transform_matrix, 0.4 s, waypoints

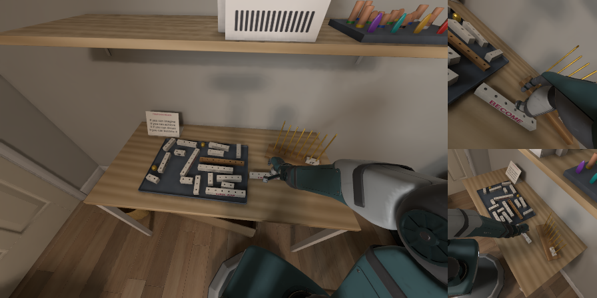R 451 259 827, 9 9 -99, 87 48 12, 7, tips 18 48 121, 21 95 125, 4 45 112. Base. Head 35 49. Camera 4 218 1437, 54 38 -75, 58 -81 0
matrix: -0.488 0.869 0.086 0.451 0.872 0.481 0.090 0.259 0.037 0.119 -0.992 0.827; gripper: 0.007; thumb: 0.018 0.048 0.121; index: 0.021 0.095 0.125; middle: 0.004 0.045 0.112
base: 0.000 0.000 0.000
head: 0.619 0.848

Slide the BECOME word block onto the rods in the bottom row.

matrix: -0.549 0.802 0.235 0.441 0.835 0.541 0.105 0.248 -0.042 0.254 -0.966 0.809; gripper: 0.004; thumb: 0.017 0.049 0.121; index: 0.021 0.096 0.125; middle: 0.005 0.040 0.106
